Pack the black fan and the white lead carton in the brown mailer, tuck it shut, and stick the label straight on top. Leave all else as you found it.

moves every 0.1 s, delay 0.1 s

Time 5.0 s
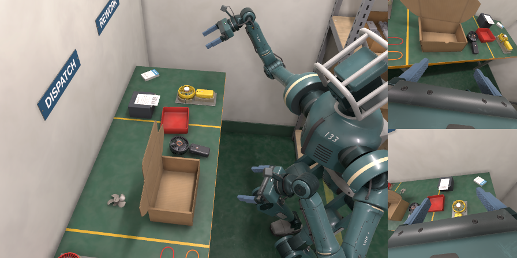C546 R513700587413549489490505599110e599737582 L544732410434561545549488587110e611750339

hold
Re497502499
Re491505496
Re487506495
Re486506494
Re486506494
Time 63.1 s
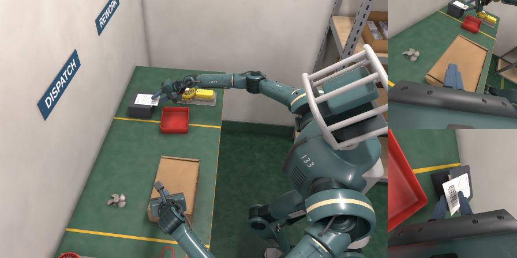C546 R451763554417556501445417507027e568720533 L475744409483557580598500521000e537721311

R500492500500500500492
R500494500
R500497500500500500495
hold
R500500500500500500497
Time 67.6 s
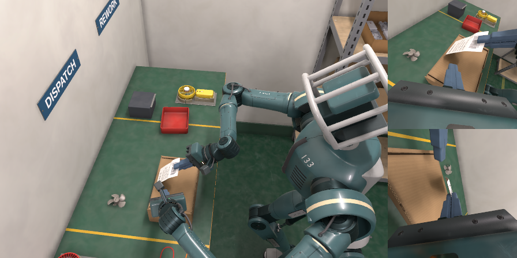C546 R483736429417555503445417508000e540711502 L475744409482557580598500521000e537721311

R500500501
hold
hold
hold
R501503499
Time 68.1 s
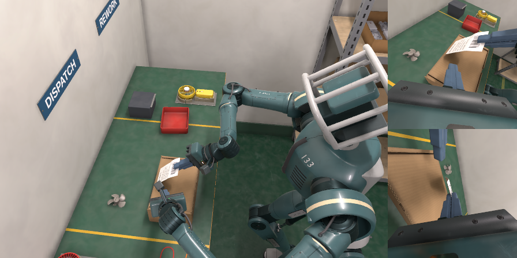C546 R483736430417555503445417508000e540711502 L475744409482557580598500521000e537721311

R502507499
R504512499 L500501501
R506517499499499499500 L500501503
R509521498 L500504510
R512523498 L499508518
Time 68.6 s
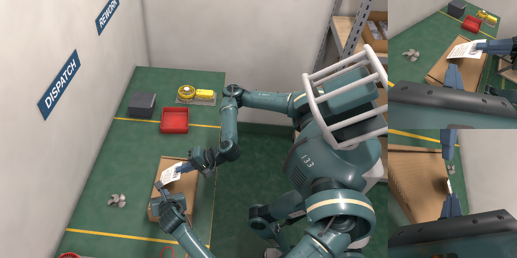C546 R485743429417556502444417508000e540715502 L475745411482557580598500521000e536722313

R512522498 L498513528
R511519499 L498517535500501499500
R508515499e501504501 L498518536
R505511499e499497500 L499518532
R503506499e498493500 L499516523
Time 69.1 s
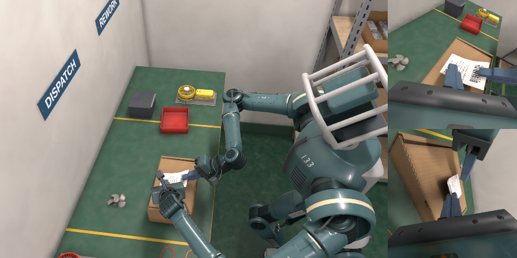C546 R490753428417556502444417508000e541719502 L474753428484558580598499520000e530726325

R501503500e498493500 L499514514
R500501500 L500510507
L500507502
L500505500
hold
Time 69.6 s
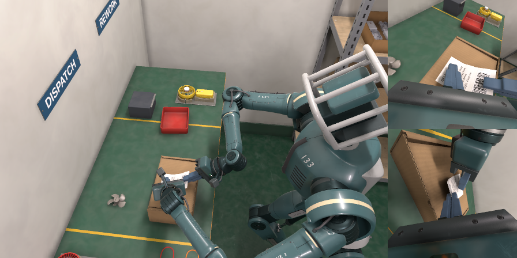C546 R491753428417556502444417508000e541717502 L474758432483557581598500520000e529728329

hold
R500500500500500500513 L500505499
hold
hold
hold
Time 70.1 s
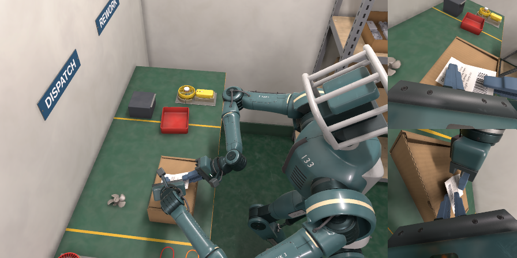C546 R491753428417556501444417508013e541717502 L474758432483557581598500520000e529728329

R503499500
R506497500
R514496500e499494501
R523496500e496483499
R524493506500500500540e498479503 L501503499
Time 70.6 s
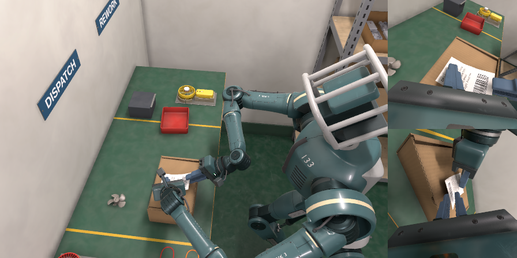C546 R496752428417556501444417508013e540716502 L474758432483557581598500520000e529728329

R517486515500500500540e504483514 L503499499
R509481523500500500540e510486522 L508496499
R505478526500500500536e513484526 L517494498
R503479525 L520498497
R503482521 L517505497
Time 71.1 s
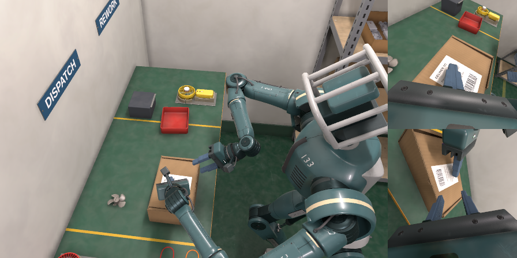C546 R503742439417556501445417508051e545705513 L480756431483558580598500520000e531727324

R502488514 L510508499
R500495506 L505507499
hold
hold
L503500499
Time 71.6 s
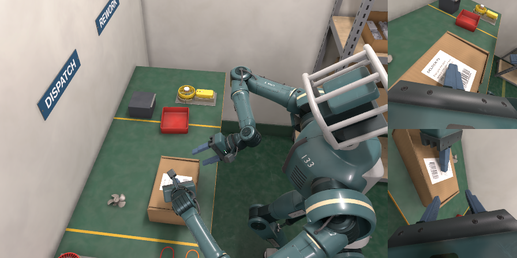C546 R504739443417556501445417508060e548703517 L483758431483557581598500520000e532728323

L509495499
L514494498
L520498498
L519505498
L511509499
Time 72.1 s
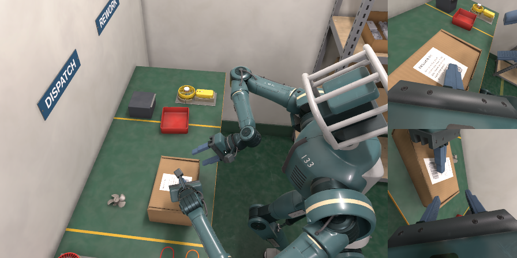C546 R503739443417556501445417508060e548703517 L491757430483557580598500520000e534727318

L504508499
hold
hold
hold
L500498498
L501491495
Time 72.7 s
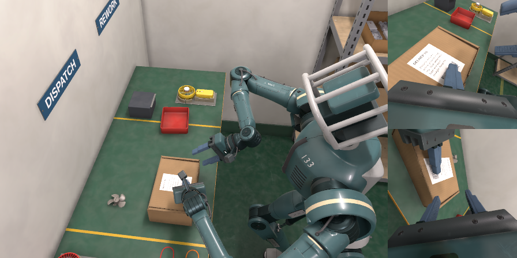C546 R503739443417556501445417508060e548703517 L492758429484557580598500520000e535728318

L501477490
L504466484500500500540
L506461476500500500540
L507459470500500500540e512477475
L507462470500500500540
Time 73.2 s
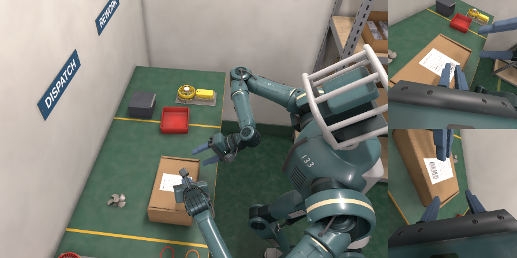C546 R503739443417556501445417508060e548703517 L494741419483557580598500521021e538719308

L506467473500500500539
L504478481
L503487488
L501495495
hold
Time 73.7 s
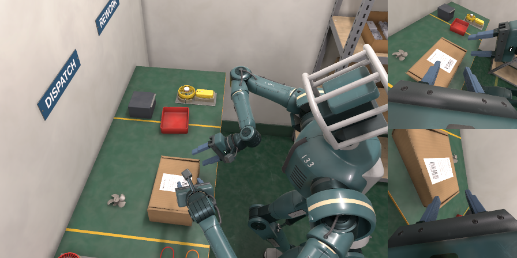C546 R503739443417556501445417508060e548703517 L496730409483557580598500521060e543714302

hold
L500500500
hold
hold
hold
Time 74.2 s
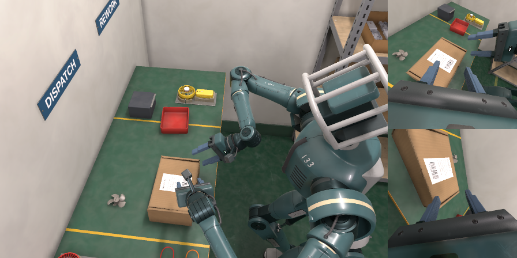C546 R503739443417556501445417508060e548703517 L496730409483557580598500521060e543714302

hold
hold
hold
hold
hold
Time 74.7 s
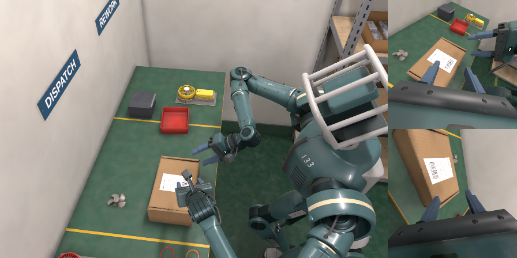C546 R503739443417556501445417508060e548703517 L496730409483557580598500521060e543714302

done
